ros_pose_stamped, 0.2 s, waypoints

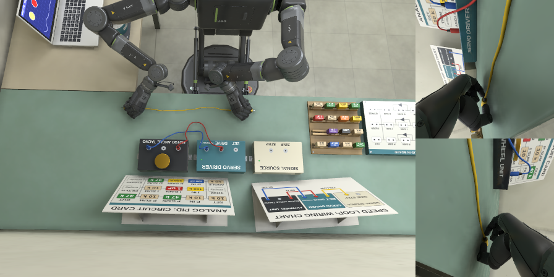R 439 -441 823, 1 -77 -64, 100 -1 4, 8, tips 17 30 107, 18 62 108, 6 43 74, -10 40 66, -21 39 60. L 439 87 822, 3 76 -65, -100 0 -4, 8, tips 16 -30 107, 18 -62 108, 6 -43 74, -10 -40 66, -22 -39 60. Base. Camera 899 -122 2066, -26 2 -97, -1 100 3
right_pose: {position: {x: 0.4392, y: -0.4405, z: 0.8226}, orientation: {x: 0.649, y: 0.631, z: -0.290, w: 0.310}}
right_gripper: {position: 0.0077}
right_thumb: {thumb_x: 0.0165, thumb_y: 0.0301, thumb_z: 0.1066}
right_index: {index_x: 0.0180, index_y: 0.0620, index_z: 0.1082}
right_middle: {middle_x: 0.0060, middle_y: 0.0434, middle_z: 0.0744}
right_ring: {ring_x: -0.0100, ring_y: 0.0402, ring_z: 0.0658}
right_little: {little_x: -0.0214, little_y: 0.0394, little_z: 0.0597}
left_pose: {position: {x: 0.4389, y: 0.0870, z: 0.8225}, orientation: {x: -0.646, y: 0.637, z: 0.283, w: 0.311}}
left_gripper: {position: 0.0076}
left_thumb: {thumb_x: 0.0164, thumb_y: -0.0300, thumb_z: 0.1066}
left_index: {index_x: 0.0182, index_y: -0.0620, index_z: 0.1080}
left_middle: {middle_x: 0.0064, middle_y: -0.0433, middle_z: 0.0740}
left_ring: {ring_x: -0.0101, ring_y: -0.0404, ring_z: 0.0657}
left_little: {little_x: -0.0217, little_y: -0.0389, little_z: 0.0598}
base: {forward: 0.0000, left: 0.0000, turn_left: 0.000}

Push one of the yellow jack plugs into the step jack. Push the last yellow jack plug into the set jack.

right_pose: {position: {x: 0.4398, y: -0.4405, z: 0.8214}, orientation: {x: 0.649, y: 0.632, z: -0.290, w: 0.309}}
right_gripper: {position: 0.0037}
right_thumb: {thumb_x: 0.0175, thumb_y: 0.0325, thumb_z: 0.1066}
right_index: {index_x: 0.0185, index_y: 0.0570, index_z: 0.1082}
right_middle: {middle_x: 0.0057, middle_y: 0.0440, middle_z: 0.0747}
right_ring: {ring_x: -0.0101, ring_y: 0.0405, ring_z: 0.0653}
right_little: {little_x: -0.0211, little_y: 0.0392, little_z: 0.0593}
left_pose: {position: {x: 0.4392, y: 0.0866, z: 0.8212}, orientation: {x: -0.646, y: 0.638, z: 0.283, w: 0.311}}
left_gripper: {position: 0.0036}
left_thumb: {thumb_x: 0.0174, thumb_y: -0.0325, thumb_z: 0.1066}
left_index: {index_x: 0.0181, index_y: -0.0570, index_z: 0.1080}
left_middle: {middle_x: 0.0064, middle_y: -0.0433, middle_z: 0.0742}
left_ring: {ring_x: -0.0101, ring_y: -0.0406, ring_z: 0.0657}
left_little: {little_x: -0.0214, little_y: -0.0389, little_z: 0.0598}
